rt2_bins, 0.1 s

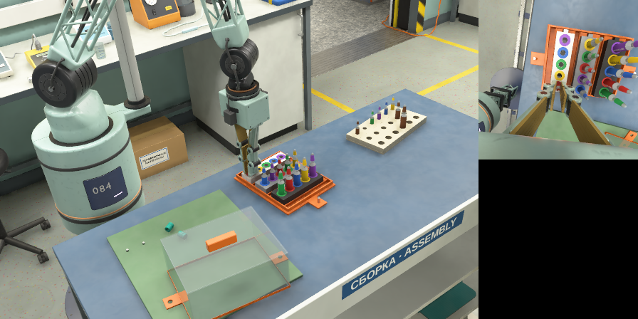R 433 352 60, 0 0 -100, 99 10 0, 11. Base. Camera 1498 -285 930, -72 41 -56, 54 83 -9

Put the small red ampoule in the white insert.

0 128 128 128 128 128 128 218 128 128 128
